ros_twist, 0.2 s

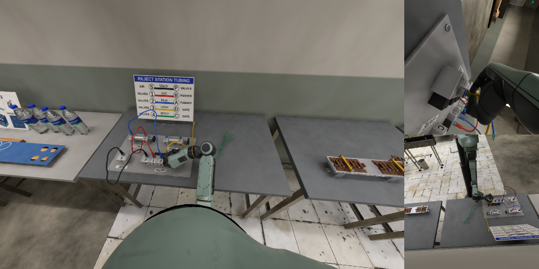R 577 65 76, 76 53 -37, -59 80 -6, 0, tips 20 43 128, 25 67 131, 8 54 76, -14 52 67. Base. Head -15 48. Camera 103 -20 737, 65 -17 -74, -26 -97 0

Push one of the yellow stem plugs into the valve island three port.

twist: {linear: {x: 0.001, y: 0.003, z: 0.019}, angular: {x: 0.00, y: 0.00, z: 0.00}}
gripper: {position: 0.000}
thumb: {thumb_x: 0.000, thumb_y: 0.000, thumb_z: 0.000}
index: {index_x: 0.000, index_y: 0.000, index_z: 0.000}
middle: {middle_x: 0.000, middle_y: 0.000, middle_z: 0.000}
ring: {ring_x: 0.000, ring_y: 0.000, ring_z: 0.000}
cmd_vel: {linear: {x: 0.000, y: 0.000}, angular: {z: 0.00}}
head: {pan: 0.00, tilt: 0.00}
